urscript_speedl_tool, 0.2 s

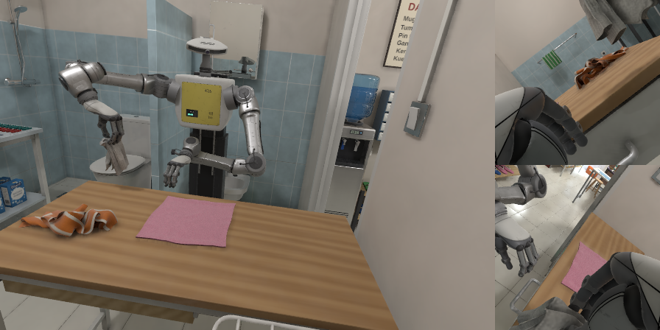R -483 294 957, 0 100 0, 99 0 -11, 7, tips 17 41 133, 25 65 135, 6 65 135, -11 59 131. L -295 511 1073, -9 88 -46, 17 47 87, 32, tips 15 -27 134, 25 -75 135, 6 -75 136, -11 -76 131. Base. Camera 1322, 3 34 94, 100 -10 0

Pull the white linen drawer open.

speedl(in_tool([0.000, 0.000, 0.000, 0.00, 0.00, 0.00]), a=5) # right
rq_move(255) # right
set_thumb([0.000, 0.000, 0.005]) # right
set_index([0.000, 0.000, 0.000]) # right
set_middle([0.000, 0.000, 0.000]) # right
set_ring([0.000, 0.000, 0.000]) # right
speedl(in_tool([0.000, 0.000, 0.000, 0.00, 0.00, 0.00]), a=5) # left
rq_move(178) # left
set_thumb([0.000, 0.000, 0.000]) # left
set_index([0.000, 0.000, 0.000]) # left
set_middle([0.000, 0.000, 0.000]) # left
set_ring([0.000, 0.000, 0.000]) # left
set_base([0.000, 0.000, 0.00])
